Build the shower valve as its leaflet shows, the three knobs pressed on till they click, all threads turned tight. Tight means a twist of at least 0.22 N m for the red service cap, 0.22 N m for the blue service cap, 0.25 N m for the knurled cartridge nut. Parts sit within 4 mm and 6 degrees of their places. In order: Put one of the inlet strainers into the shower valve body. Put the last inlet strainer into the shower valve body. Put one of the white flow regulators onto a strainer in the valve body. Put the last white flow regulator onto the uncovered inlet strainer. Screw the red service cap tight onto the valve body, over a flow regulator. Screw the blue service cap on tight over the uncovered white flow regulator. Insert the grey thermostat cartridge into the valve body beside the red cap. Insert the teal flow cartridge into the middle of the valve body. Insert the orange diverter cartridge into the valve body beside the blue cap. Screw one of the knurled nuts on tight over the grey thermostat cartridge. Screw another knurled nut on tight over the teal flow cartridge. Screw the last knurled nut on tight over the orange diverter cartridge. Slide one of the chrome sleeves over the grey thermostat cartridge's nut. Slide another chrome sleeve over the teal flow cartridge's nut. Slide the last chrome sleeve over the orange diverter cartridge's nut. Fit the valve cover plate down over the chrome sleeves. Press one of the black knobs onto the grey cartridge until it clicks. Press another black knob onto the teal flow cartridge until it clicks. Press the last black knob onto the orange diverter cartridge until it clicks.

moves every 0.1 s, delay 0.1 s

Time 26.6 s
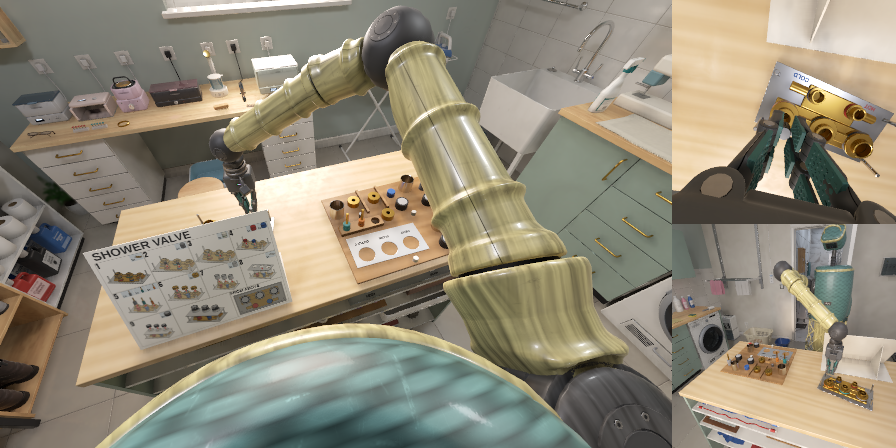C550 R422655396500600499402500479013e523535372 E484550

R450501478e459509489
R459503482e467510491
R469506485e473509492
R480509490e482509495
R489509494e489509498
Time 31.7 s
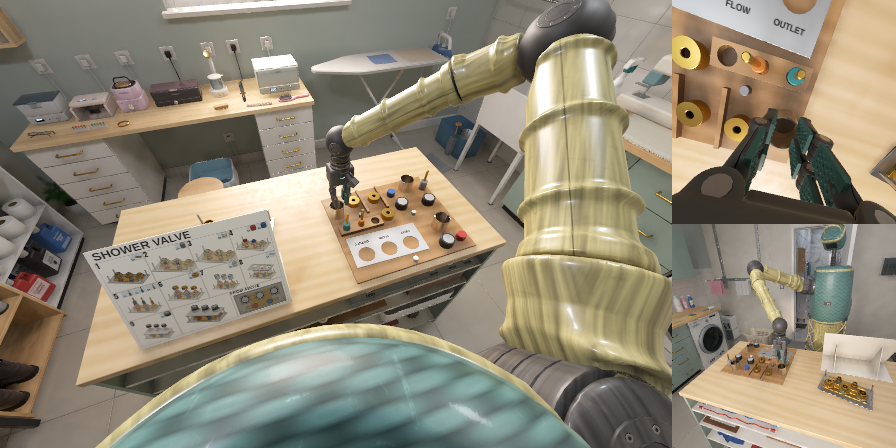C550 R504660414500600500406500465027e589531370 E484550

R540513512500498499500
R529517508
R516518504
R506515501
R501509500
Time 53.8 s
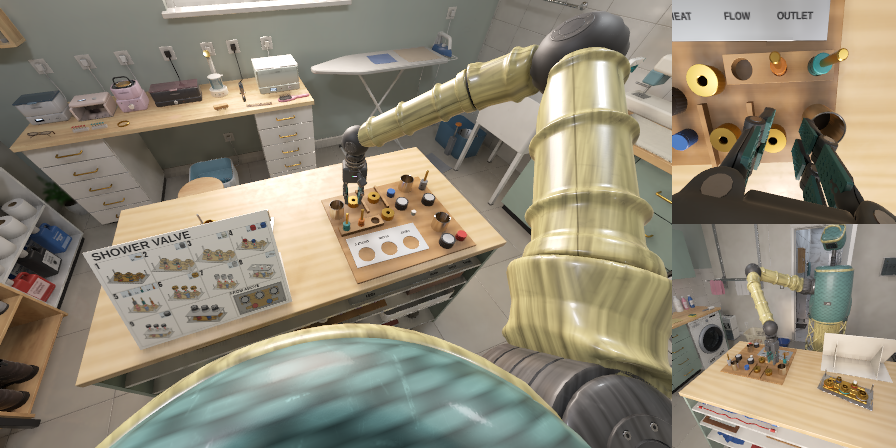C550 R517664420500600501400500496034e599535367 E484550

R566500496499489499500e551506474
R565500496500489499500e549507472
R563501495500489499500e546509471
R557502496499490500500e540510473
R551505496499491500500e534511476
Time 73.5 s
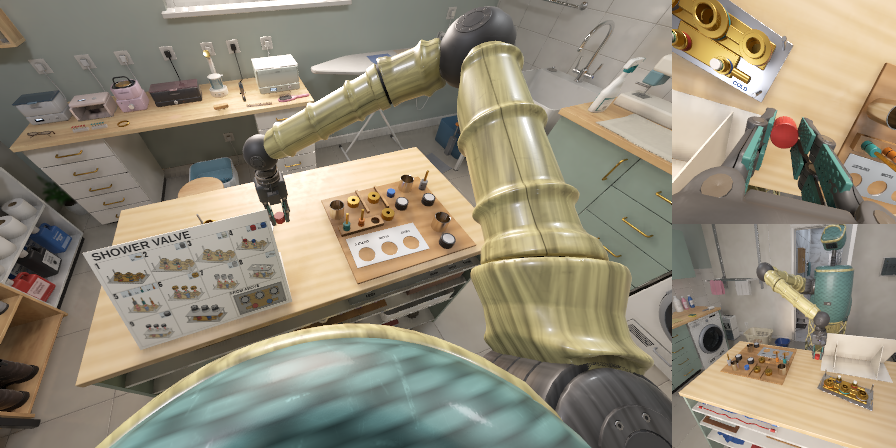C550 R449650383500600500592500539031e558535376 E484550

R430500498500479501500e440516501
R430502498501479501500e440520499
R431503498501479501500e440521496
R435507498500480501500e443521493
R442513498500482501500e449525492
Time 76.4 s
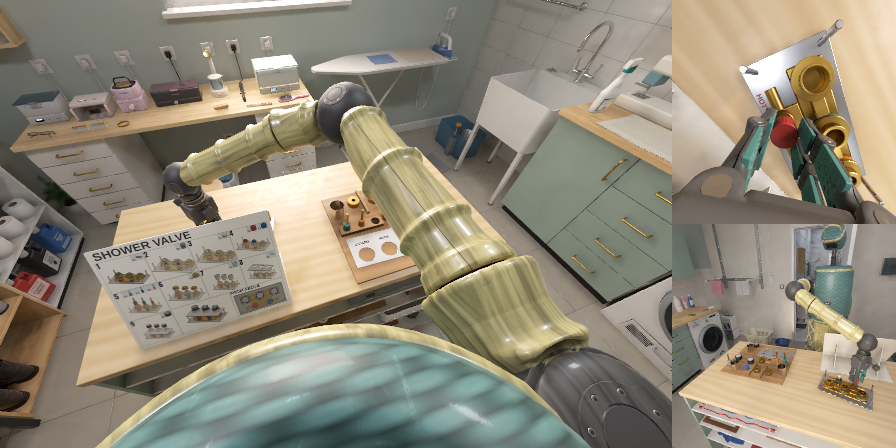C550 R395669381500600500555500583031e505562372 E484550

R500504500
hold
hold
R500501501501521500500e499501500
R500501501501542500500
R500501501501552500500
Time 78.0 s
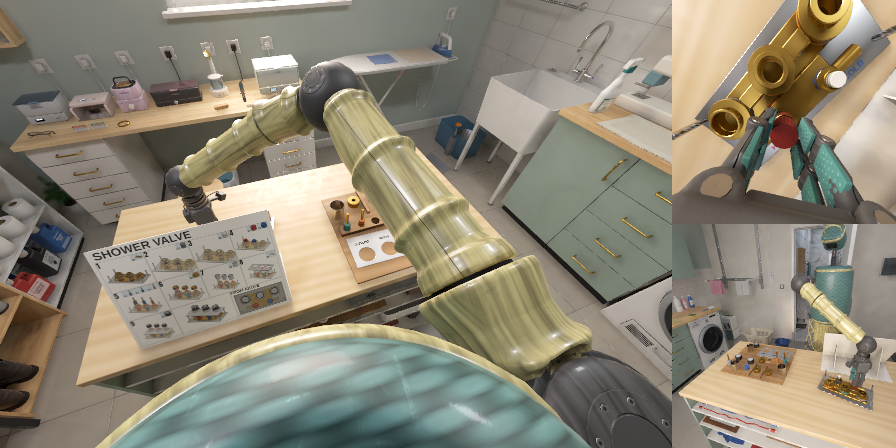C550 R395671381499600499544499410031e497550367 E484550

R501500501502554499500e487485490
R501500501502554499500
R501500501502554499500
R501499501502554499500e484484487
R501499501502554499500
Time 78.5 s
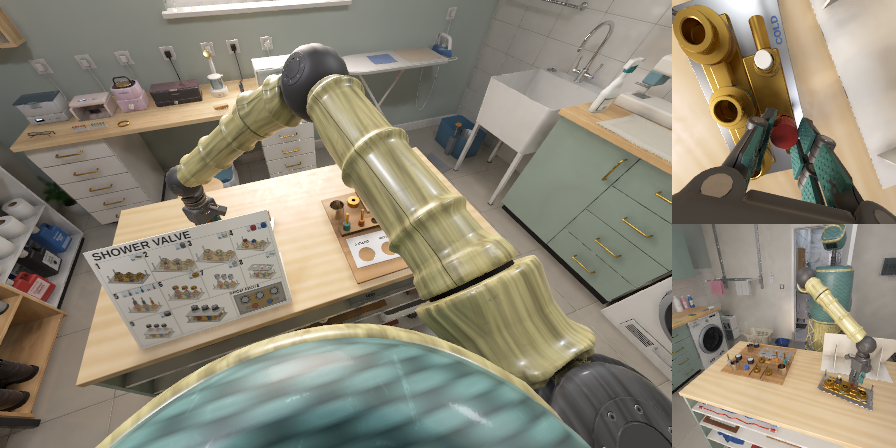C550 R395672381499600499449499414031e491543362 E484550

R501499501502554499500
R501499501502553499500
R501499501501554499500e480485482
R500498501501554499500
R500498501501554499500e478486479
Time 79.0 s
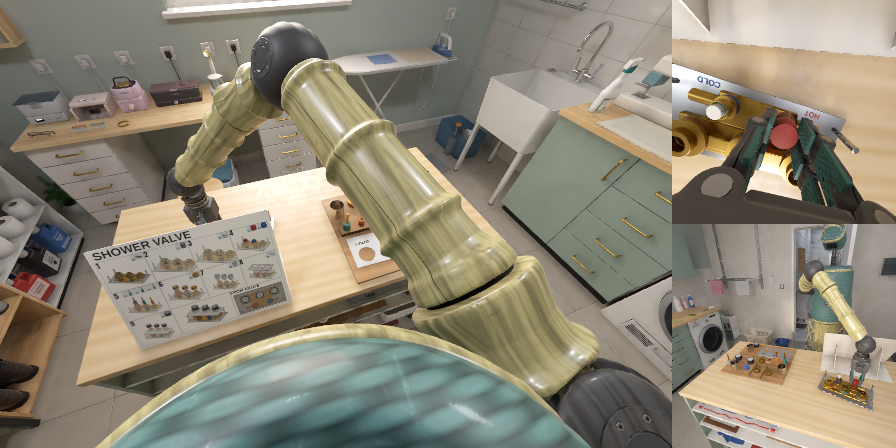C550 R395672381499600499400499497031e483535354 E484550

R500498501501553499500
R500498501501550499500e480490480
R500498501501547499500e487495488
R500498502501545499500e495499496
R500498502500545499500e500501501
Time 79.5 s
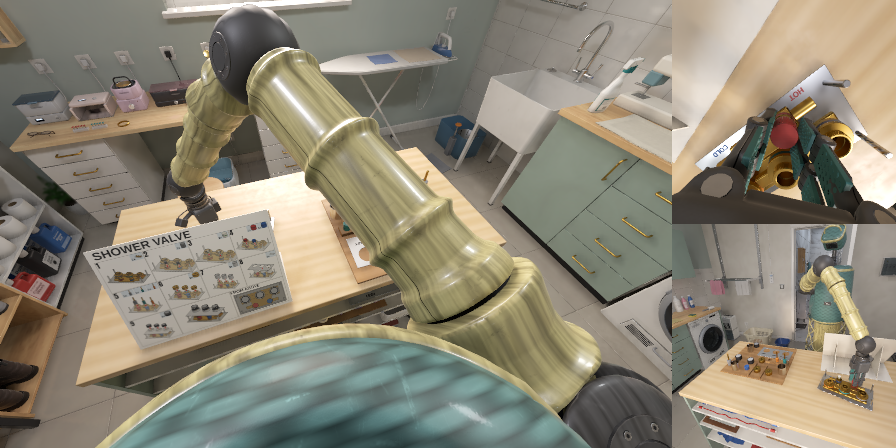C550 R396672380499600500440500580031e474529345 E484550

R500497502500541499500e500500500
R499497502500524500500
R499497502500508500500
hold
hold
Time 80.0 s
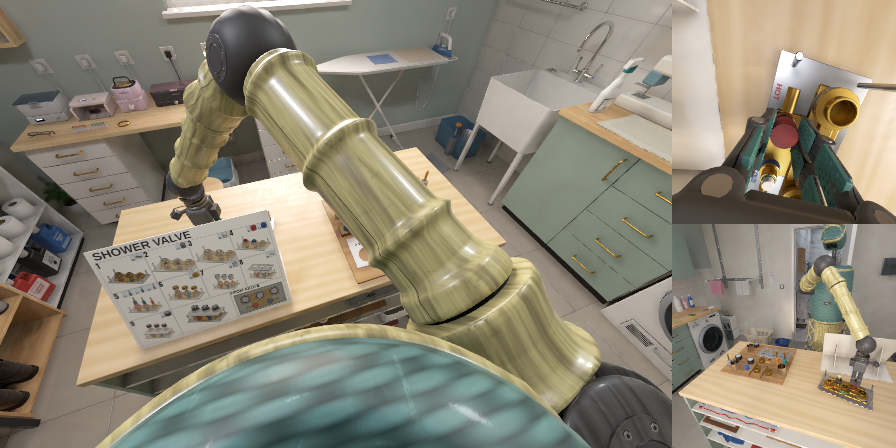C550 R395672380500600500491500600031e474529345 E484550

R499497502500500500510
hold
R500497502500499500500
R500500500
R500501499500494500500
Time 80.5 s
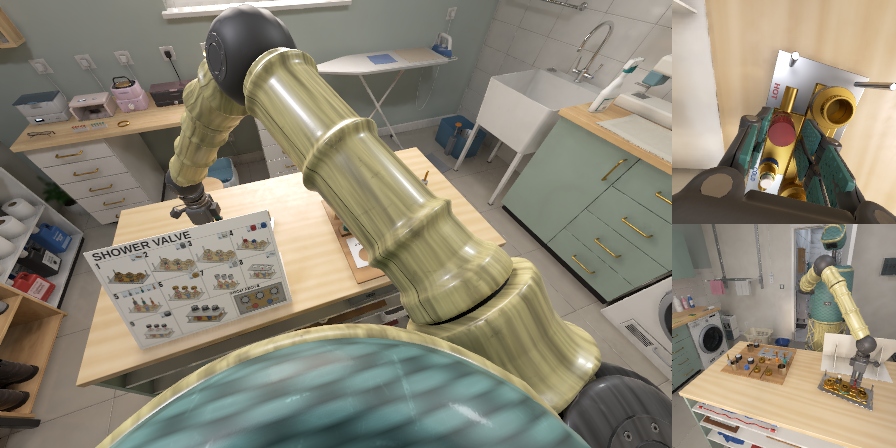C550 R395671381500600500491500600041e474529345 E484550

R500500499500476500500e511505511
R500500499500458500500e524513524
R501501500499449499500e528519528
R501501501499448499500
R500500500499448500500e519515518
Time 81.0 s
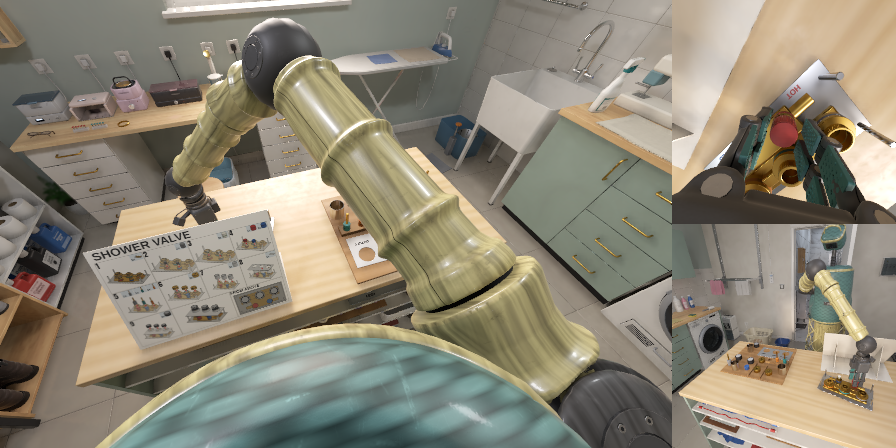C550 R395672381500600500434500575041e481534352 E484550

R499500498500448500500
R500500499500448500500e517515515
R500500500499448500500
R501501501499448500500
R500501499499448500500e513515511
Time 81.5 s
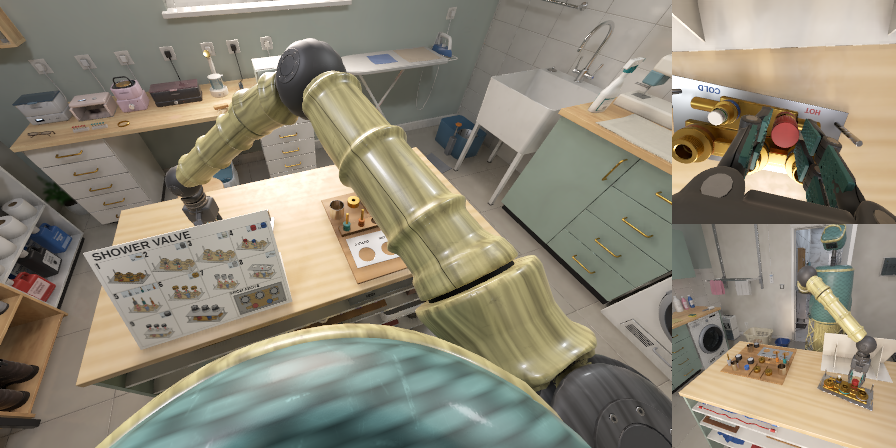C550 R395672381500600500401500488041e490542361 E484550

R500500499499448500500e513516511
R500500499500448500500e512516510
R500500500500451500500
R500501499499453499500
R499500500499452500500
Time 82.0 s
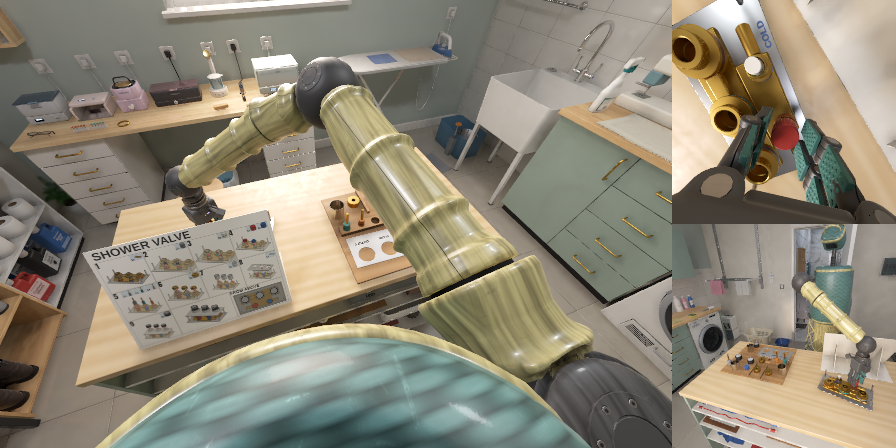C550 R395671381500600500452500412041e496549366 E484550

R499500499500450500500
R500500500500449500500
R500500499499448500500e509513506
R500500499499448500500
R500501500500448500500e508512505
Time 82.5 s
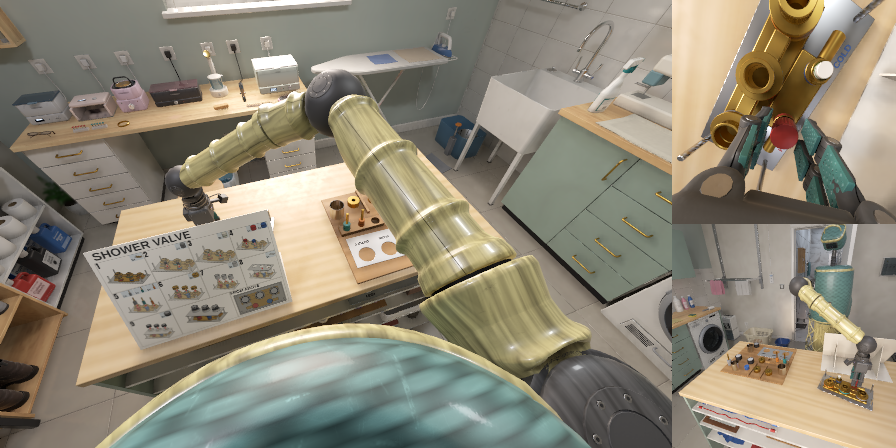C550 R395672381500600500543500410041e500555369 E484550

R500500500500448500500
R500500499499447499500e505514504
R500500500499448500500
R500500500500448500500e505509503
R500500500500448500500
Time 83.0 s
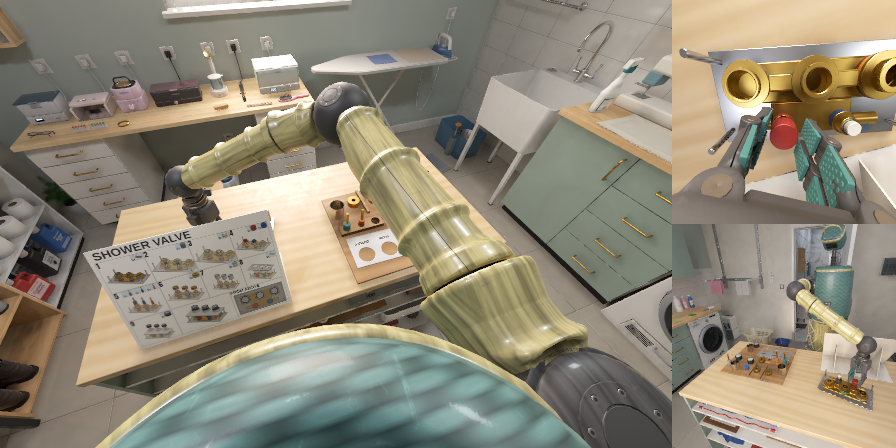C550 R395672381500600500599500484041e503561371 E484550

R500500499499449500500e505511503
R500500500499465500500
R500500500500486500500
hold
R499500499500500500483
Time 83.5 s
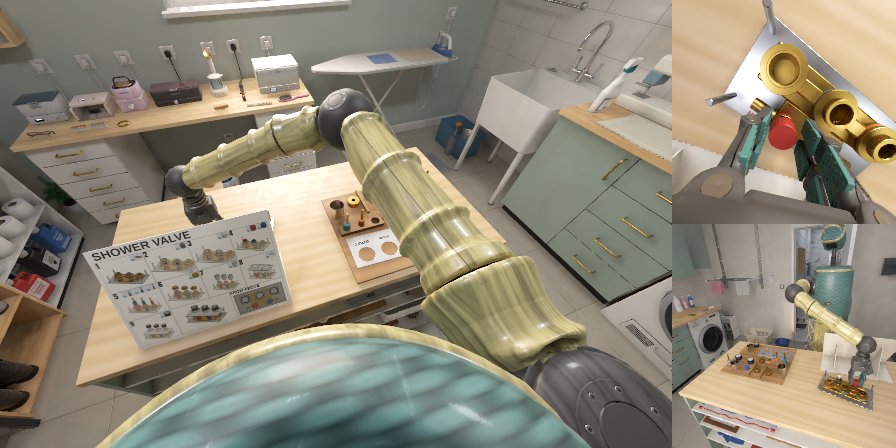C550 R395671381500600500590500544041e505564372 E484550

R500500499
hold
hold
R500500500500502500500
R500500500500518500500
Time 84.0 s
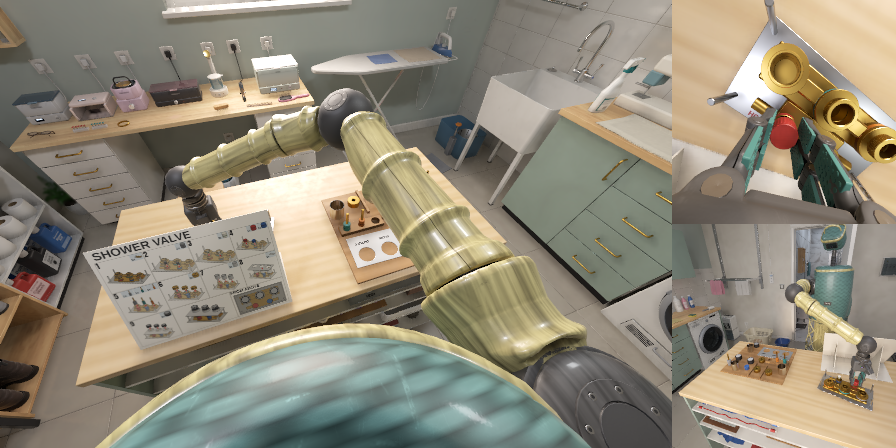C550 R395671381500600500590500543031e505564372 E484550

R500500500501538500490e497493498
R500500500501549500500e496493498
R500500500501552500500
R500500500501552500500e495490497
R500500500501552500500
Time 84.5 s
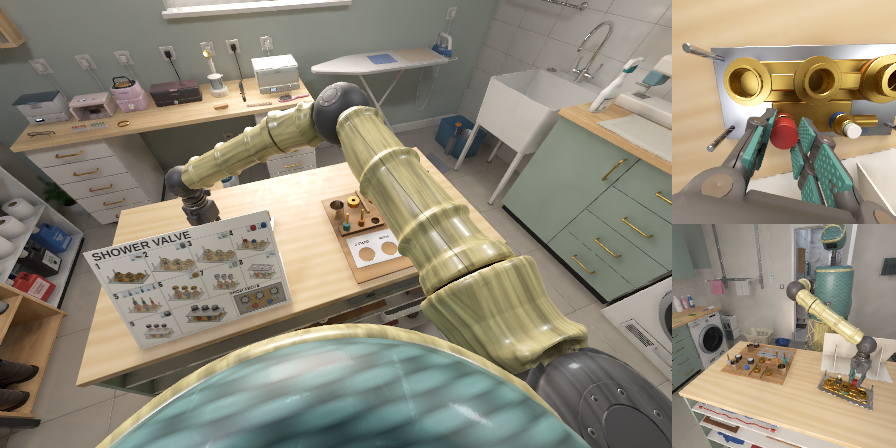C550 R395672381500600499595500470031e503561371 E484550

R501499500501552500500e495490497
R500499500502553500500
R500499501502552500500e492487495
R500499501502552500500
R500499501502552499500e492487494
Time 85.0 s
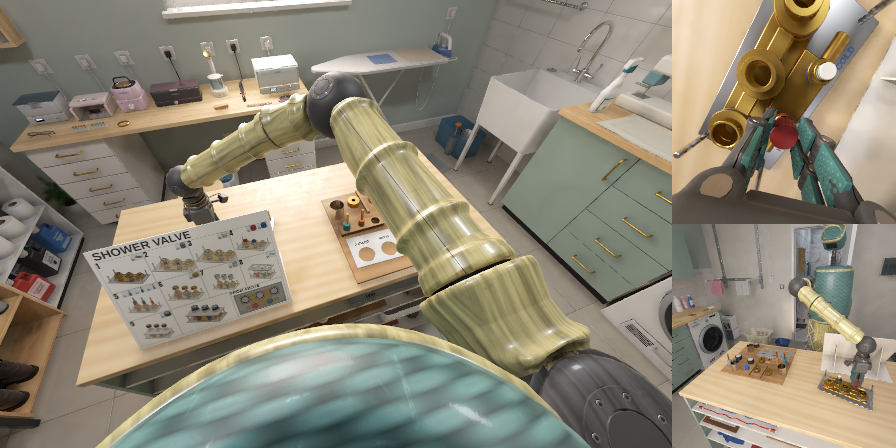C550 R395672381499600499529499404031e501556369 E484550

R500499501502552499500
R500499501502553499500
R500499501502553499500e488484491
R500498501502552499500
R501498501502552499500
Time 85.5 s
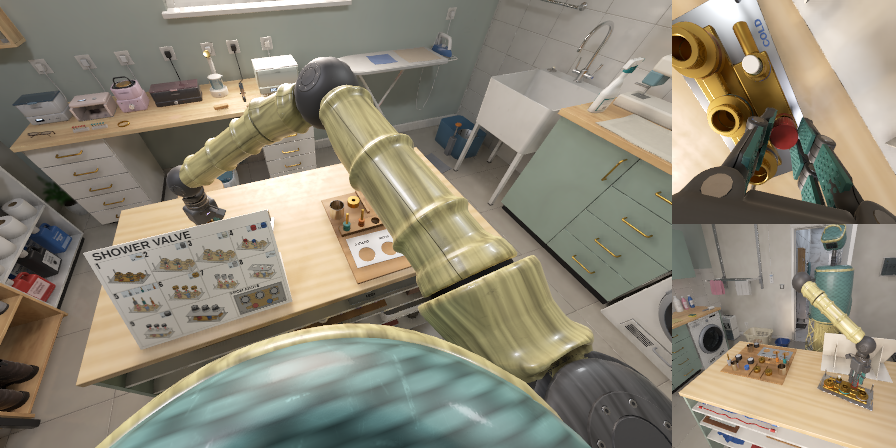C550 R395672381499600498436498423031e496549366 E484550

R500498501502552498500e484482487
R500498501502552498500
R500498501502552498500e483484486
R500498501501552498500
R500497502501553498500
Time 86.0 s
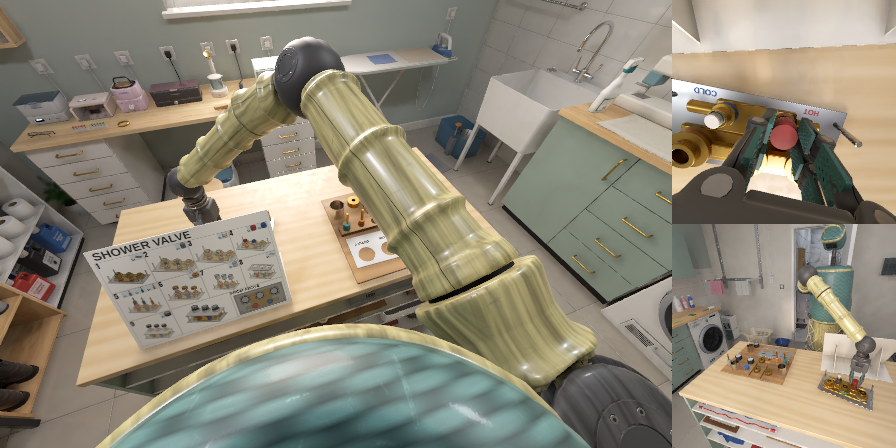C550 R395672380498600499400499509030e490541361 E484550

R500497502501553498500e480484482
R500497502501552498500
R500497502501552499500e481486482
R500497502501553499500
R500496502501551499500
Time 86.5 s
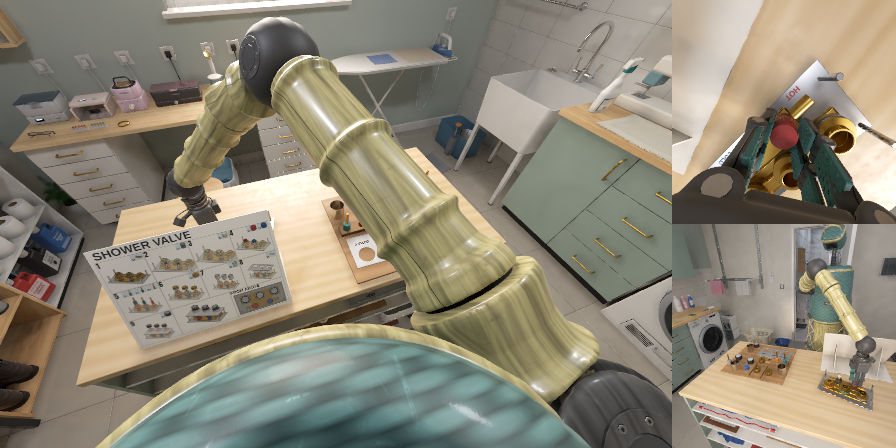C550 R395672380499600499451500587030e481533352 E484550

R500496502500535499500e487492486
R500496502500514499500e496497495
Re499499499
hold
R500496502501499500510
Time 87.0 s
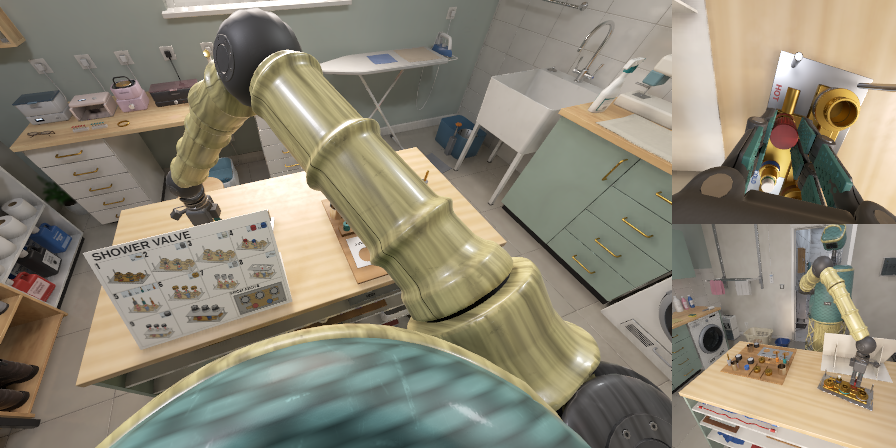C550 R395672380499600499491501600030e475530346 E484550

hold
hold
R500500499500500499500
R500500499500499499500
R500500499499482500500
